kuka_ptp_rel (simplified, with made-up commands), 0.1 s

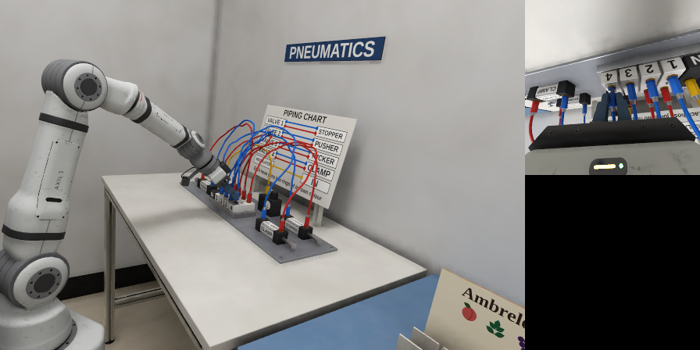R joints 9 9 110 -48 31 70, 609 -178 904, 51 -47 -72, 69 73 1, 13. Torso joints 253. Base. Camera -343 -658 1240, 90 37 -24, 40 -91 11

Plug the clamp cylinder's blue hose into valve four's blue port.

PTP_REL {A1 -0.02, A2 0.27, A3 0.42, A4 -0.91, A5 -0.43, A6 1.07}
GRIP(0.4)
